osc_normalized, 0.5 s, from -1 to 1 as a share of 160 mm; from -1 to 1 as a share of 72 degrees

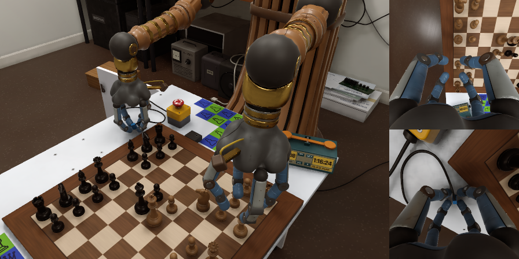R 649 -171 22, 0 0 -100, 100 0 0, 25, tips 0 -22 179, 23 0 179, 0 24 179, -23 0 179. L 809 363 174, 17 3 -98, 70 -71 10, 46, tips 0 33 179, 33 0 179, 0 -33 179, -33 0 178. Camera 1173 556 653, -61 -52 -60, -65 76 0

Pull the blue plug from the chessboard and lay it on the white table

[0.016, 0.022, 0.004, 0.003, -0.005, 0.032, 0.85, 0.000, 0.022, 0.002, -0.051, 0.000, 0.002, -0.006, -0.010, 0.002, 0.049, 0.000, 0.003, 0.000, 0.000, 0.000, 0.000, 0.000, 0.000, 0.52, 0.000, 0.000, 0.000, 0.000, 0.000, 0.000, 0.000, 0.000, 0.000, 0.000, 0.000, 0.000]
